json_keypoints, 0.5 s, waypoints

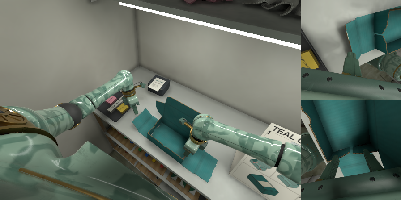R 384 -6 922, 0 2 -100, 99 -16 0, 63. L 424 328 932, -11 -29 -95, -56 -77 31, 0. Base. Camera 86 39 1550, 56 32 -76, 50 -87 0
{"right": {"points": [383.2, -7.7, 1041.6, 342.6, 1.1, 921.5, 424.9, -12.4, 921.7]}, "left": {"points": [437.5, 363.3, 1045.6, 418.1, 320.5, 934.8, 429.4, 335.8, 928.7]}, "base": [0.0, 0.0, 0.000]}

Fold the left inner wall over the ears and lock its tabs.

{"right": {"points": [384.8, -9.8, 1032.3, 343.0, -1.2, 912.5, 426.1, -14.9, 912.1]}, "left": {"points": [442.7, 386.2, 993.1, 434.2, 328.8, 887.5, 436.9, 346.9, 879.4]}, "base": [0.1, 0.0, 0.000]}
